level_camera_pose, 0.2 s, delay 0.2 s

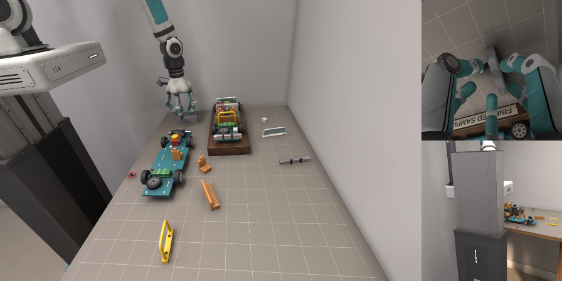R -156 345 787, 0 100 0, 99 0 17, 48, tips 0 -32 147, 30 -10 147, 19 26 147, -19 26 146, -30 -10 147. Base. Camera 406, -6 55 84, 99 11 0
R461586447500600500599500517048t500500500i500500500m500500500r500500500l500500500 B500500500

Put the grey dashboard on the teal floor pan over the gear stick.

R461588447500600500599500516047r500499500
